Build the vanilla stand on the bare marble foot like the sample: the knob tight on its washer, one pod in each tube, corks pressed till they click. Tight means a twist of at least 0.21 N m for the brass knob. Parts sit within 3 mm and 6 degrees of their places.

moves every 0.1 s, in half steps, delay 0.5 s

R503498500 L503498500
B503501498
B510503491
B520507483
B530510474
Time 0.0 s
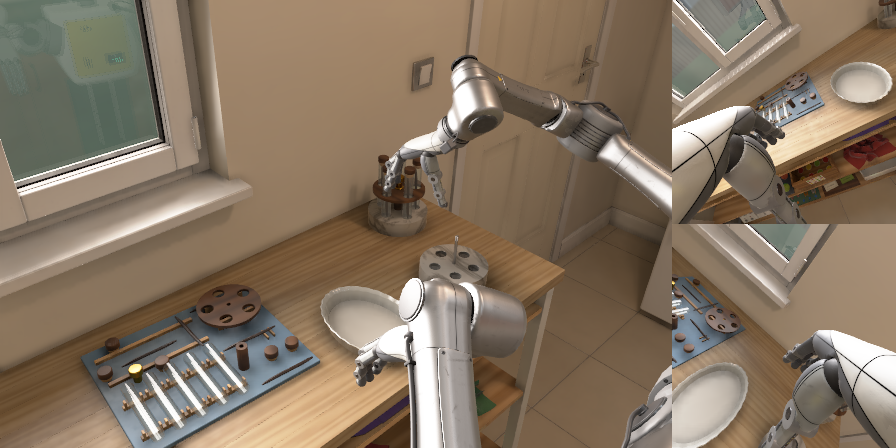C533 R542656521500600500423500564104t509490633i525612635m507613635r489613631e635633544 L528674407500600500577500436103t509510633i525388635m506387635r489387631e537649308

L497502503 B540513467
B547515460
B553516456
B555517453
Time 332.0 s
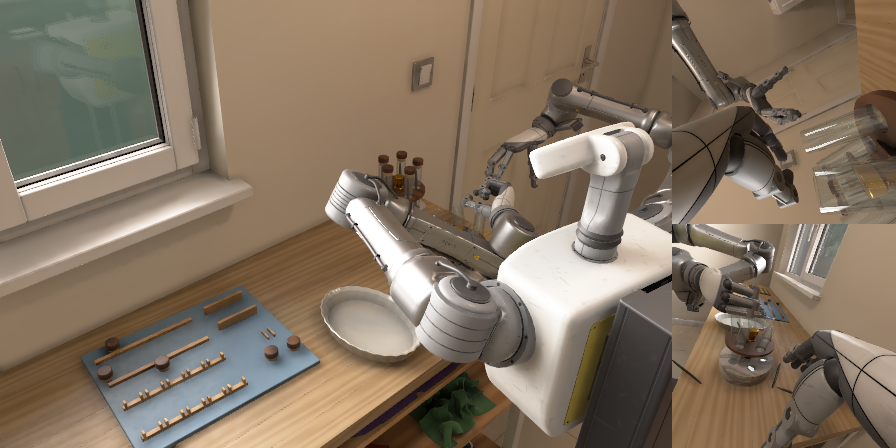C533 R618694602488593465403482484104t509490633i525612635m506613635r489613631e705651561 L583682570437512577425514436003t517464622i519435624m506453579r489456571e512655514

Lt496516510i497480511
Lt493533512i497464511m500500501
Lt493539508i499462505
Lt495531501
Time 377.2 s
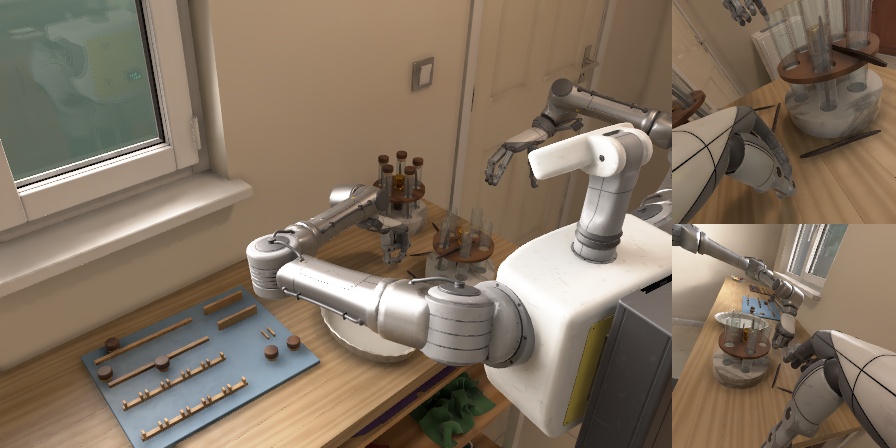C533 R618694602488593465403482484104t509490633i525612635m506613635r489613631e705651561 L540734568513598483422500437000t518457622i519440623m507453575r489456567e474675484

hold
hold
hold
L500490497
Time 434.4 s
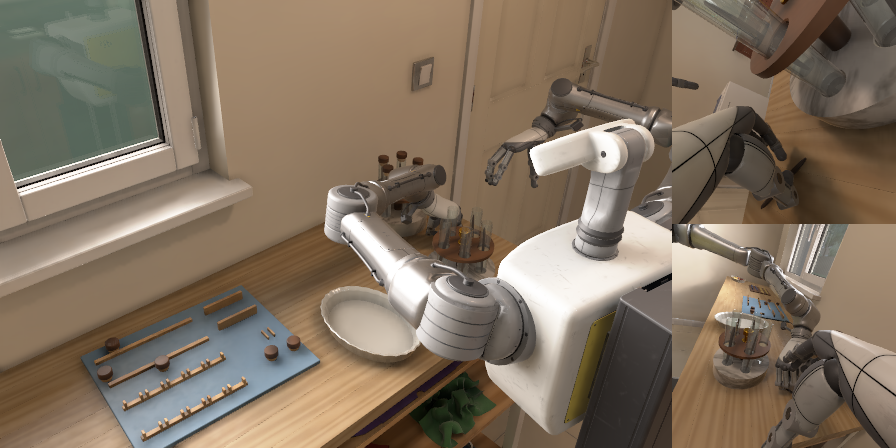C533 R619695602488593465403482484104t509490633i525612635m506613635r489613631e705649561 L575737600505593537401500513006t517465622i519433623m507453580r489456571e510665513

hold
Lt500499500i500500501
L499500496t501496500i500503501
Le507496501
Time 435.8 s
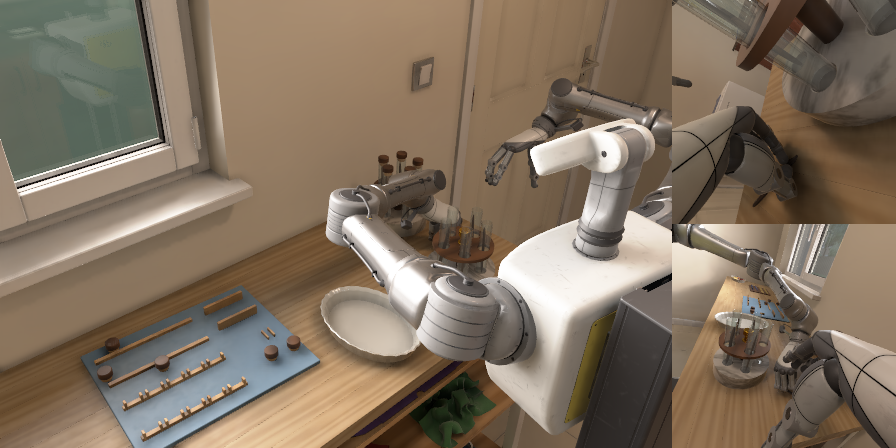C533 R619694602488593465403482484104t509490633i525612635m506613635r489613631e705649561 L575739600505593537401501513000t518457623i519439624m507453580r489456571e511666513

L499474496t500497499i500503499m500500497r500500497
L500464497m500500497
L500460497500498500500t500499500r500499498
L500464497i500501500
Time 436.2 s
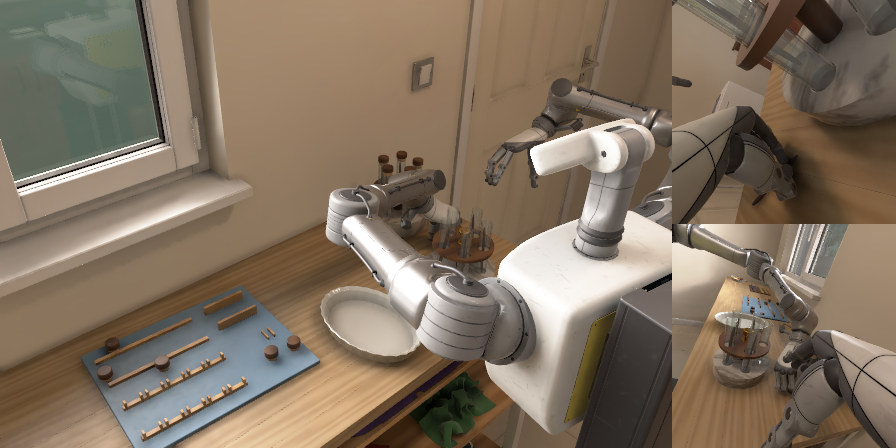C533 R618695602488593465403482484104t509490633i525612635m506613635r489613631e705649561 L575739600505593537401500513000t518457622i519439623m507453576r489456568e510666513

L500474497t500498499i500502499
Lt500497499
Li500503499m500499499r500499499
Lt500499500i500501500m500499498r500499498
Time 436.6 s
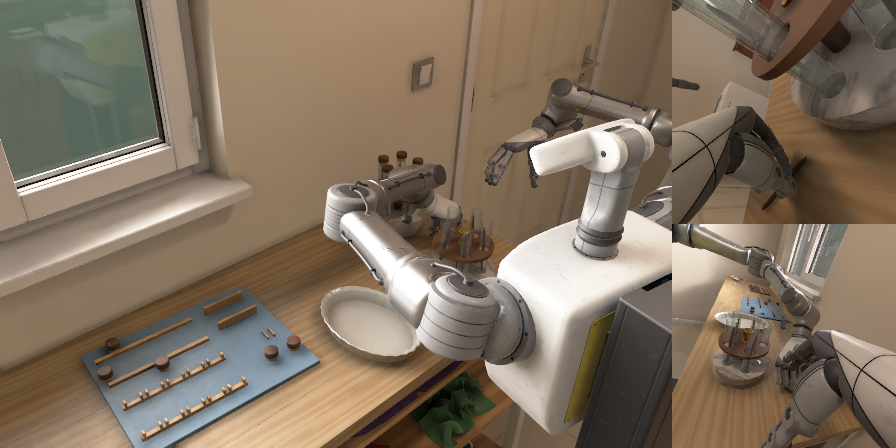C533 R618694602488593465403482484104t509490633i525612635m506613635r489613631e705649561 L575733600505593537401500512000t519455622i519441623m507453573r489456565e509662513

Lt500499500m500500499r500500499
Lm500500501r500501501
Ri499500500m500493500r500498500 Lt500498499
Ri496500500m499472494r499479500 Li500502499
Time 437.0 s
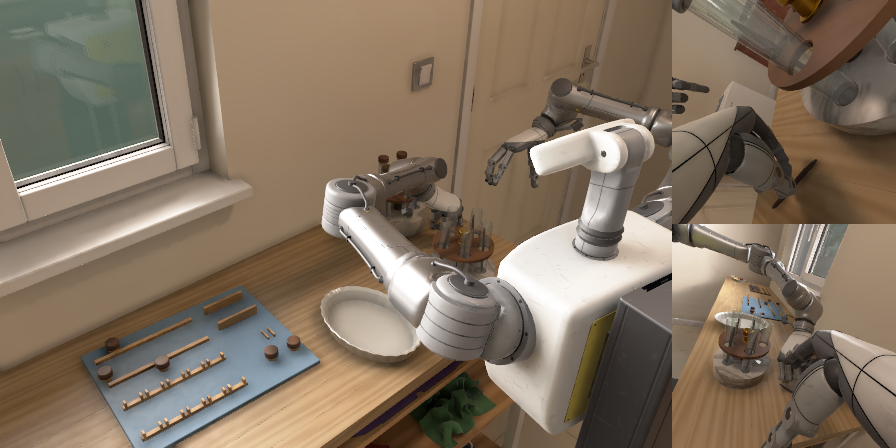C533 R618695602488593465403482484104t509490633i525612635m506613635r489613631e705649561 L575730600505593537401500512000t519455622i519442623m507452571r489455563e509660513

Ri493500500m499446474r499445485 Lr500500501
Ri493500499m500445451r500437458 Lm500500501
Rm501467458r501456444
Rm501489477r502485457
Rm501498492
Rm500499494
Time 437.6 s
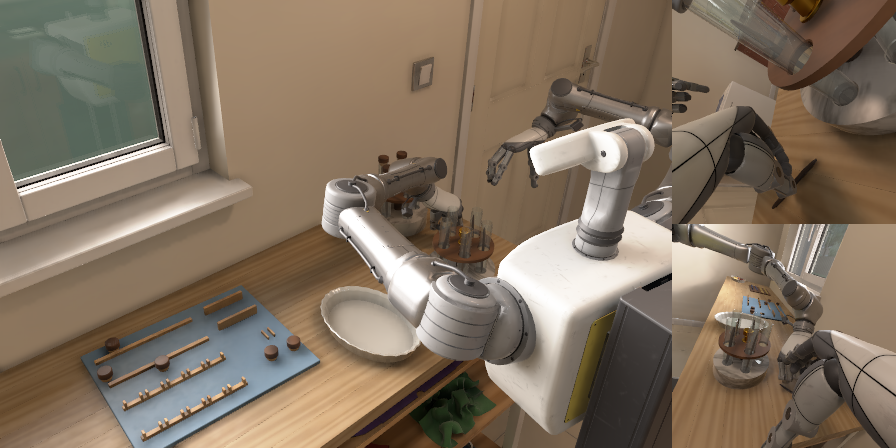C533 R618694602488593465403482484090t509490633i521612635m506581627r488587630e705649561 L575730600505593537401500512000t519455622i519442623m507452573r489456565e509660513

Rt501504501i500501500r500500498 L499494496
R496500496t501507501i500498500m500500497 L497482494
R490502496503502500500t502510501i500494500 L494462492e494474500
R483506494506502497500t502510500i500491500 L490430487
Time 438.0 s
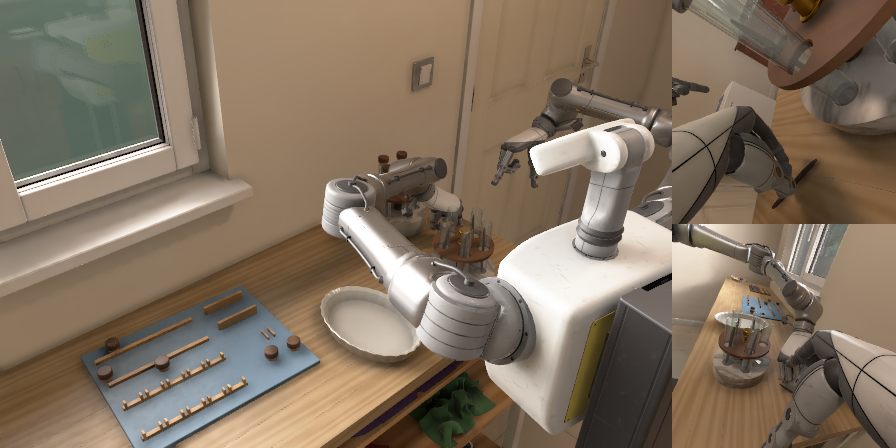C533 R619694602488593465403482484072t509490633i517608636m507547585r489543573e705649561 L575730600505593537401500512000t519455622i519442623m507452573r489455565e509660513

R476510493507504496500t502510500i500490500 L489402483
R473512493508504497500t502509497i500490496 L486384480e480436486
R470514493508506497500t502509494i499490493 L481384473499496499500e476428479
R472514495508506497500t502510491i499491491 L471388461494488494500e462430468
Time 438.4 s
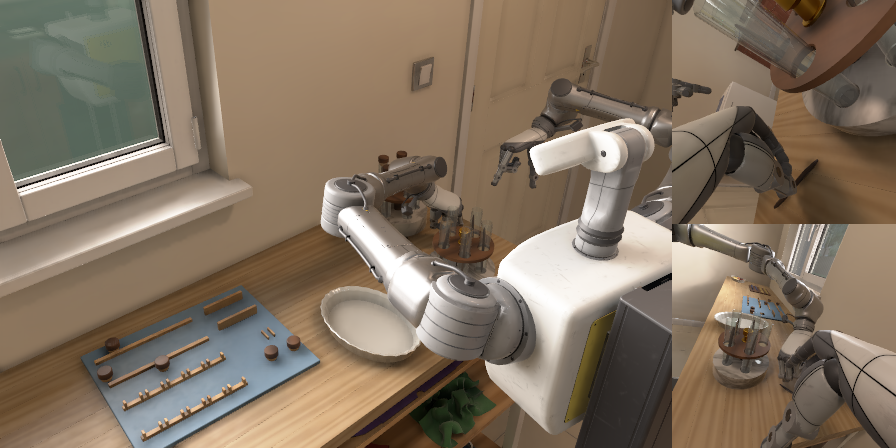C533 R618695602488593465403482484063t510497634i517605636m507547580r489543571e705650561 L574727600505593537401500512000t519455622i519442623m507452573r489455565e508658512

R470512493510504496500t502510490i500491491 L460400444487480490500e446436452
R470512493510504496500t502510494i501491495 L443426424482468485500e427446437
R470514493510506496500t502509497i502490497 L434452410476460479500e417454421
R470514493508506497500i501490499 L430478403473454476500e419460411
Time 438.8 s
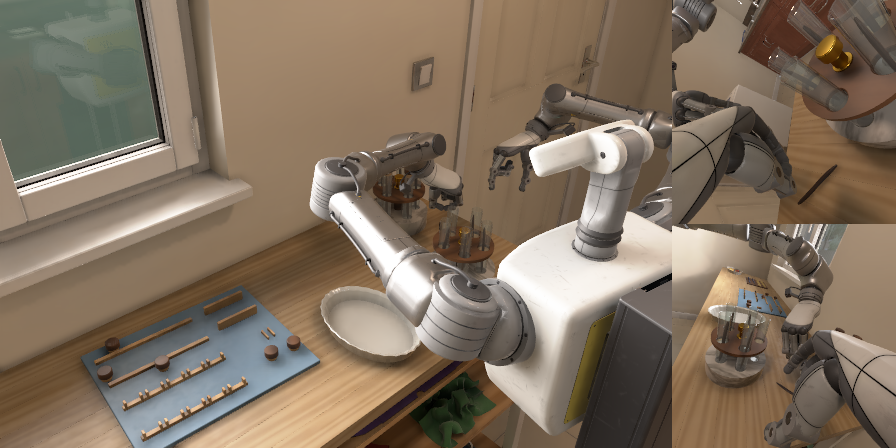C533 R613698601490595470402485486042t512510632i516590632m507547580r489543571e704650562 L572705596504593537401500511000t519455622i519442623m507452573r489455565e502643508

R472512495508504497500t501504500i501489500 L430490403473452476500e426462407
R472514495508504497500t500503500i500495500 L430496403472452478500e433466403
R472514495508506497500t501504500i501495500 L430494403472454478500e441466400
R470514493510506496500t501504500 L430496403473454476500e451464396
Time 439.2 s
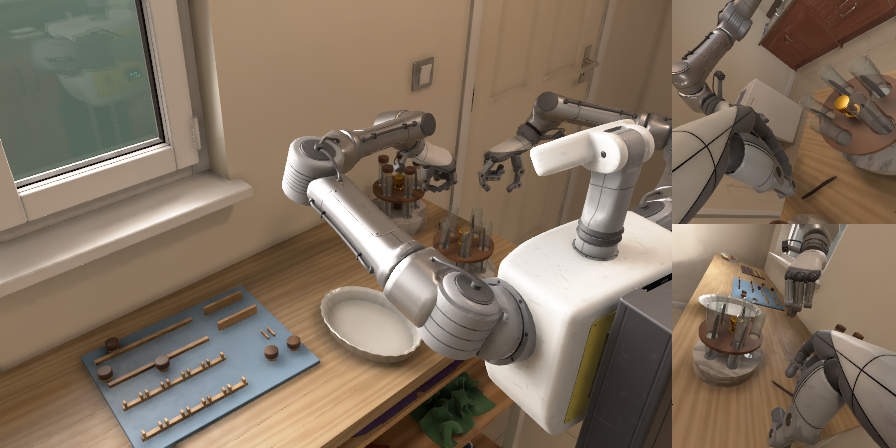C533 R607701601492597476401489489024t515523622i517578624m507547580r489543571e703650563 L561690582507596528401510490000t519455622i519442623m507452573r489455565e487630495

R472514495510504496500t501505500 L429494404473454476500e458466394
R470514493508504497500t501505500i500499500 L430496403472454478500
R472516495510506499500t500501500 L430500406472454478500
R472516495508506497500t501506498i501493497m500500499r500500499 L437514413474458480500
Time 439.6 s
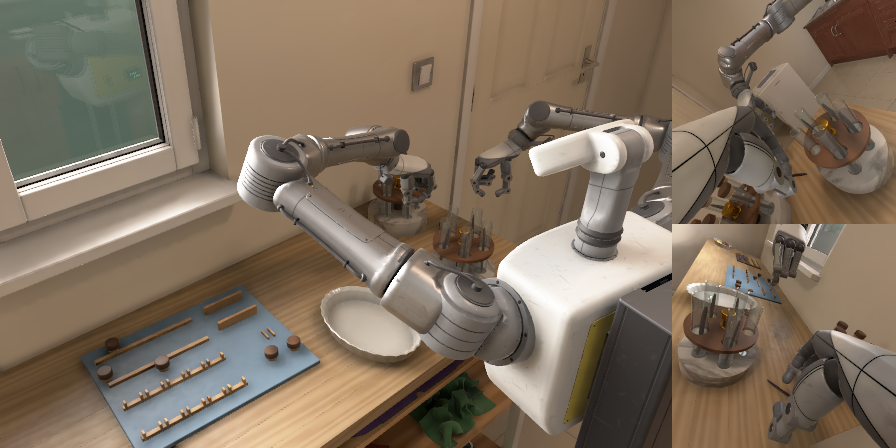C533 R601705601493598482401492492015t516527622i518569624m507547580r489543571e701651565 L548688562516598514413520455000t519455622i519442623m507452573r489455565e473621474

R472516495508504497500t500501500i499500500m500500501r500500501 L449526427480466483500e487492425
R470518496508504497500t500504499i500497499m500500499r500500499 L470534456487480490500e494500466
R473520496508504497500t500499501i499503502m500500501r500500501 L489530483
R473520496507504499500 L499520499
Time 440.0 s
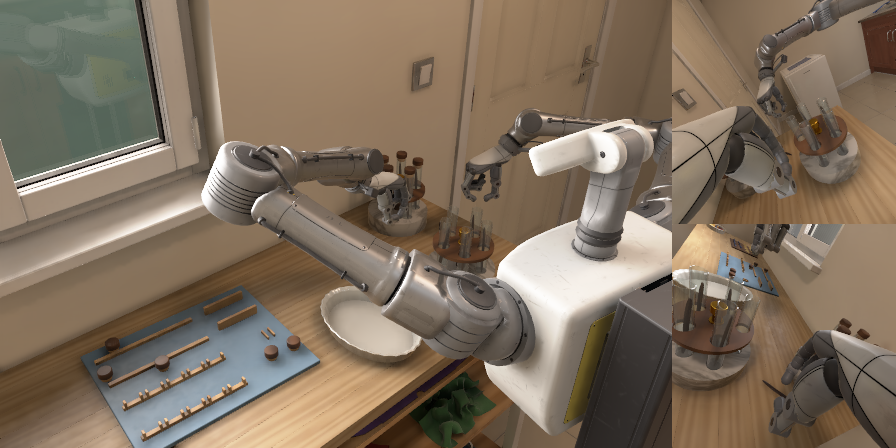C533 R594709600496599489400495495009t517532622i519567624m507547580r489543571e698652566 L532688540532595502441521422000t519455622i519442623m507452573r489455565e465614450

R473522496507504499500
R476522496506504497500i500501500
R477522495506502497500
R477524495504502499500
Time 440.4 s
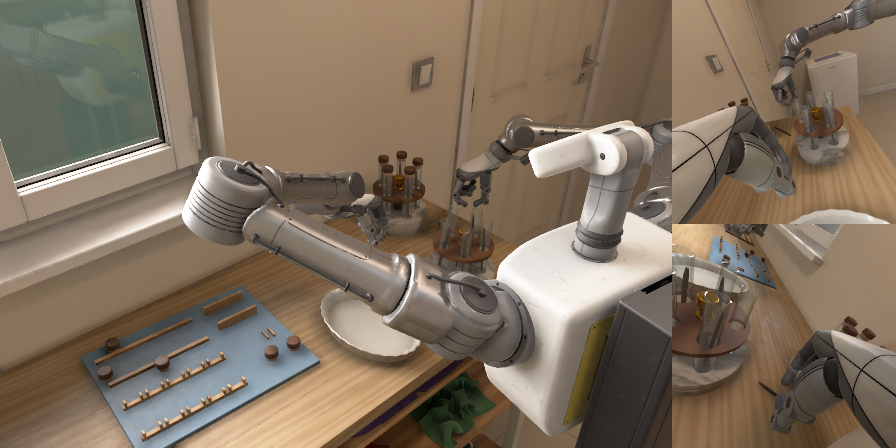C533 R589712600498600494400498497004t517535622i519565623m507547580r489543571e694654568 L527693533538593500452519414000t519455622i519442623m507452573r489455565e463613440

R477528497504502499500
R480530497e475514511
R482530499
R483530497
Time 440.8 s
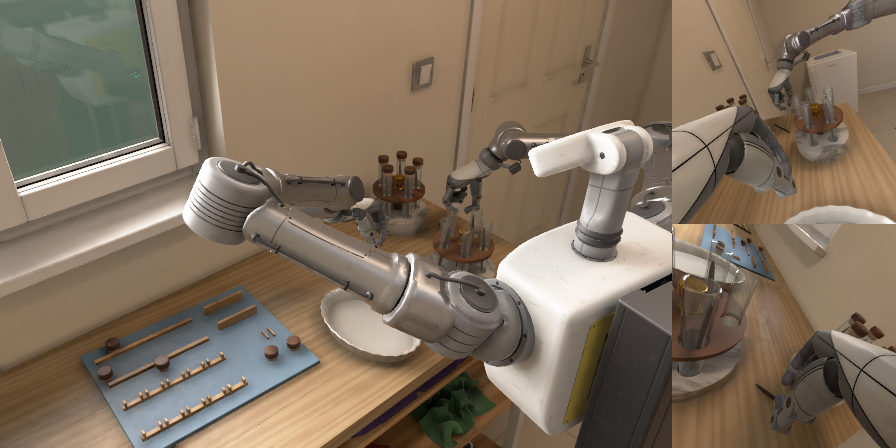C533 R583718600500600498400500500006t517534622i518567624m507547580r489543572e690656571 L527694533537593499452518414000t519455622i519442623m507452573r489455565e463613441

R483532497
R484532496
R486528497
R490520499
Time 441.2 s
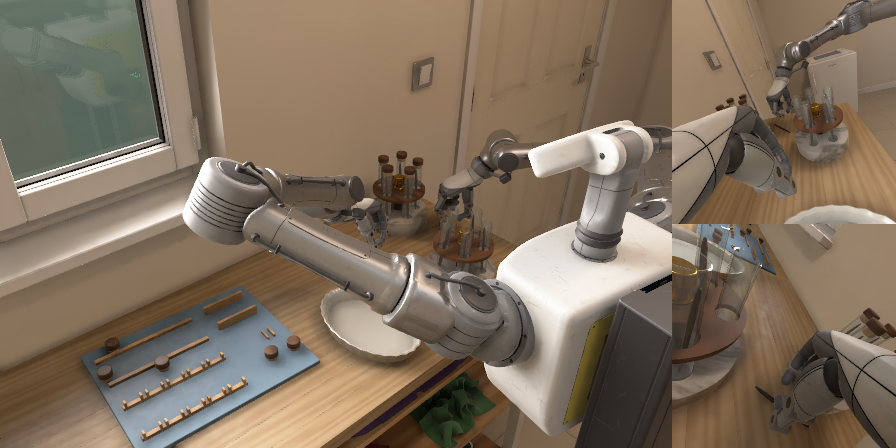C533 R580723600500600499400500500006t517534622i518567624m507547580r489543572e686659572 L527695533537593499452518414000t519455622i519442623m507452573r489455565e463614441

R493512499
hold
R500500497
hold
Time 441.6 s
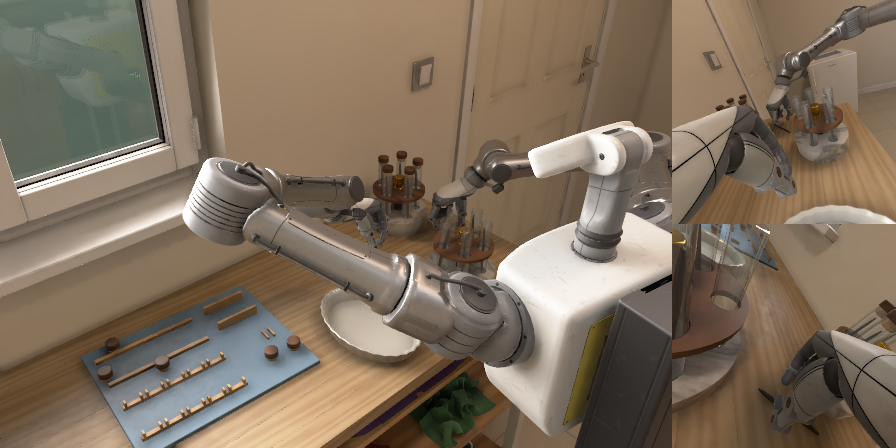C533 R576730599500600499400500500006t517534622i518567624m507547580r489543572e683664573 L527695533537593499452518414000t519455622i519442623m507452573r489455565e463613441

hold
hold
hold
L503498497
L504498499
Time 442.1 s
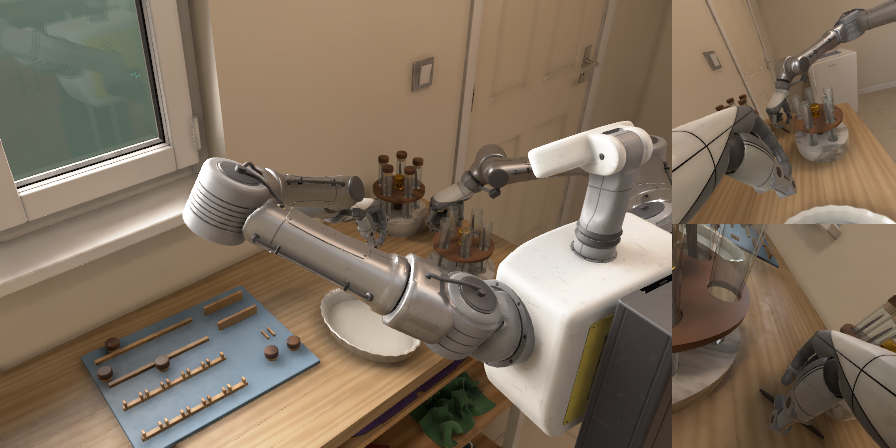C533 R575732599500600499400500500006t517534622i518567624m507547580r489543572e682665574 L527695533537593499452518414000t519455622i519442623m507452573r489455565e463613441

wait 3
R500504497
R500514497
R500526497
R501534499
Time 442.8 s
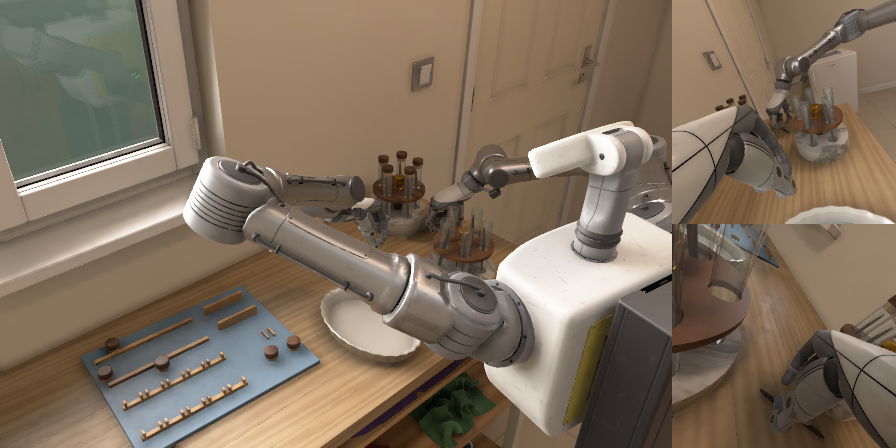C533 R575732599500600499400500500006t517534622i518567624m507547580r489543572e682665574 L527694533537593499452518414000t519455622i519442623m507452573r489455565e464613441

R501530499
R501522496
hold
hold
hold
